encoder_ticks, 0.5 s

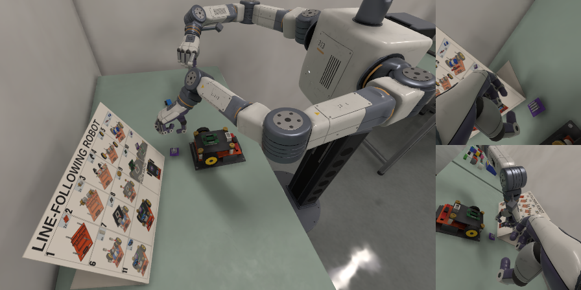R joints 73 71 -70 102 127 -53 -51, 528 -239 219, 12 32 -94, 34 87 34, 21, tips 16 22 106, 17 72 107, 6 43 74, -10 40 65, -22 39 59. L joints 83 10 -92 79 46 -77 62, 644 -20 109, 3 20 -98, -99 15 0, 18, tips 17 -24 106, 17 -70 108, 6 -43 74, -10 -40 66, -22 -39 60. Torso joints 721. Base. Camera 646 549 657, -20 -65 -73, -97 25 4
2881,2853,1251,3209,3489,1448,1465,21,16,22,106,17,72,107,6,43,74,-10,40,65,-22,39,59,2992,2163,1005,2944,2572,1168,2755,18,17,-24,106,17,-70,108,6,-43,74,-10,-40,66,-22,-39,60,721,0,0,2048

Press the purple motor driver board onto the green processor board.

2882,2856,1249,3215,3483,1454,1474,21,17,21,106,17,72,108,6,43,74,-10,40,66,-22,39,60,2923,2139,971,2892,2502,1214,2788,18,17,-24,106,17,-70,107,6,-43,74,-10,-40,67,-21,-39,60,721,0,0,2048
